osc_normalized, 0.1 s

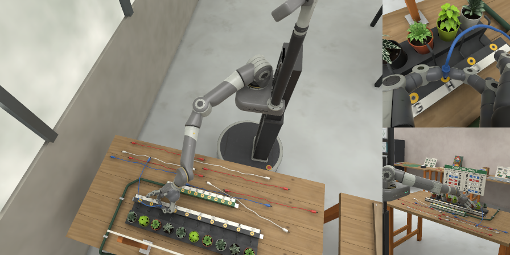R 491 791 76, 46 59 -66, 79 -62 0, 7, tips 0 -18 157, 30 96 176, 0 13 159, -30 94 176. Base. Camera 109 1033 1547, 19 -47 -86, -97 -23 -9

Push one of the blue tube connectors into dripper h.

[-0.001, 0.000, -0.003, 0.000, 0.000, 0.000, 1.00, 0.000, 0.000, 0.000, 0.000, 0.000, 0.000, 0.000, 0.000, 0.000, 0.000, 0.000, 0.000, 0.000, 0.000, 0.000]
